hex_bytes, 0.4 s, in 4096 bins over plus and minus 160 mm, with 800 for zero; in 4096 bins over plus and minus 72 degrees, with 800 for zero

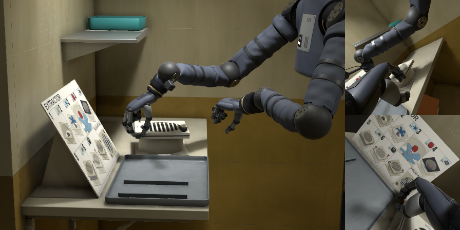R -109 464 1854, -1 100 1, -97 -1 -23, 17, tips 16 31 124, 23 63 125, 6 64 125, -10 41 57, -22 42 51. L 172 442 1876, -34 87 36, 58 50 -64, 36, tips 15 -21 124, 24 -72 125, 7 -72 125, -10 -40 66, -22 -40 59. Camera 563, 0 21 98, 100 -1 0

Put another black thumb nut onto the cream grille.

54172E69D80080254BFAA8018237ED8037F07FB8027DF7F67F68127F28008008008018008008008008009F1800800800800800800800800800800800800800800800
